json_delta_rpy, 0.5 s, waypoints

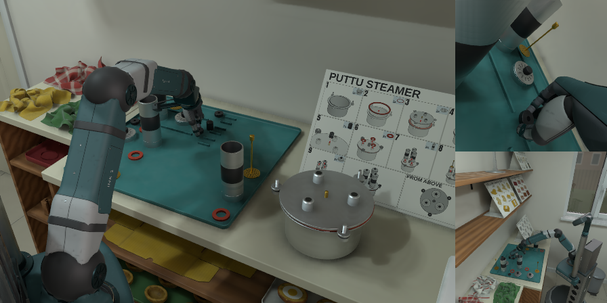R 511 485 28, 15 -9 -98, 50 86 0, 11, tips 16 29 124, 15 67 125, 7 43 71. Base. Camera 60 -690 781, 35 75 -56, 90 -43 -2

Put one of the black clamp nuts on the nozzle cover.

{"arm": {"position": {"x": 1.8, "y": -67.9, "z": 70.4}, "rotation": {"roll": 0.2, "pitch": -0.1, "yaw": -4.5}, "grip": 0.00, "thumb": {"thumb_x": -0.2, "thumb_y": 4.4, "thumb_z": -0.6}, "index": {"index_x": 0.7, "index_y": -5.1, "index_z": -0.5}, "middle": {"middle_x": 0.1, "middle_y": 1.1, "middle_z": -5.0}}}
